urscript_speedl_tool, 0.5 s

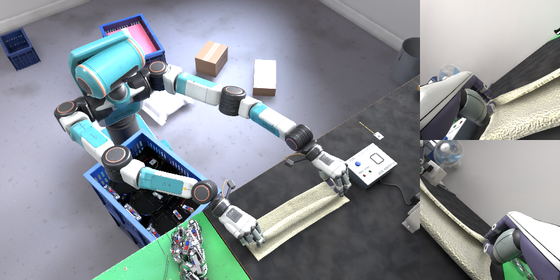R 108 1030 366, 46 78 -42, 58 -62 -53, 0, tips 17 44 118, 23 59 122, 6 58 121, -8 28 64, -17 31 56. L 392 1030 529, 41 78 -47, -52 63 58, 0, tips 16 -44 118, 23 -59 122, 5 -58 121, -8 -29 64, -17 -31 57. Camera 1819, -3 81 59, 100 4 0

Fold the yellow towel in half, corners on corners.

speedl(in_tool([0.001, 0.005, -0.011, 0.00, 0.00, 0.00]), a=5) # right
rq_move(196) # right
set_thumb([-0.006, -0.051, 0.018]) # right
set_index([0.004, 0.031, 0.009]) # right
set_middle([0.001, 0.028, 0.010]) # right
set_ring([-0.002, 0.002, 0.019]) # right
set_little([-0.002, 0.001, 0.018]) # right
speedl(in_tool([-0.001, -0.005, -0.010, 0.00, 0.00, 0.00]), a=5) # left
rq_move(196) # left
set_thumb([-0.005, 0.052, 0.019]) # left
set_index([0.004, -0.030, 0.007]) # left
set_middle([0.003, -0.027, 0.010]) # left
set_ring([-0.001, -0.003, 0.029]) # left
set_little([-0.003, -0.002, 0.023]) # left
